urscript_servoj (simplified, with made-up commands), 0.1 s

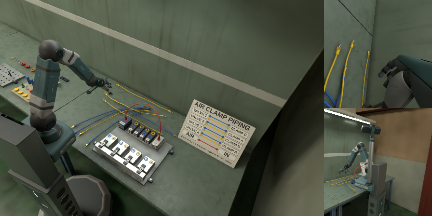R joints 2 22 129 -20 -50, 578 -35 192, 33 -47 -82, 81 58 -1, 44, tips 15 7 120, 15 88 121, 7 44 74. Torso joints 698. Base. Camera -361 -746 1156, 68 23 -70, 39 -92 9
servoj([0.0370, 0.3776, 2.2559, -0.3466, -0.8709])
rq_move(138)
set_thumb([0.015, 0.007, 0.120])
set_index([0.015, 0.088, 0.121])
set_middle([0.007, 0.044, 0.074])
set_torso([0.698])
set_base([0.000, 0.000, 0.0000])

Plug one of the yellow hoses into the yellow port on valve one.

servoj([-0.0125, 0.5090, 2.2044, -0.4002, -0.9779])
rq_move(137)
set_thumb([0.015, 0.006, 0.120])
set_index([0.015, 0.087, 0.121])
set_base([0.000, 0.000, 0.0001])
